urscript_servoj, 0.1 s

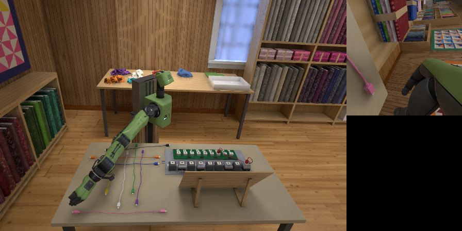R joints 46 72 39 -66 -12, 281 -887 928, -60 -47 -65, 61 -79 1, 15, tips 15 26 124, 15 68 125, 7 44 74, -10 40 66. Torso joints 513. Base. Camera 1063 -1165 1801, -53 71 -47, 78 62 6
servoj([0.7958, 1.2579, 0.6875, -1.1519, -0.2058])
rq_move(215)
set_thumb([0.015, 0.026, 0.124])
set_index([0.015, 0.068, 0.125])
set_middle([0.007, 0.044, 0.074])
set_ring([-0.010, 0.040, 0.066])
set_torso([0.513])
set_base([0.000, 0.000, 0.0000])

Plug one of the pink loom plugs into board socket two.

servoj([0.7260, 1.2254, 0.6676, -1.0875, -0.1539])
rq_move(216)
set_thumb([0.016, 0.026, 0.124])
set_middle([0.006, 0.043, 0.073])
set_base([0.000, 0.000, 0.0003])
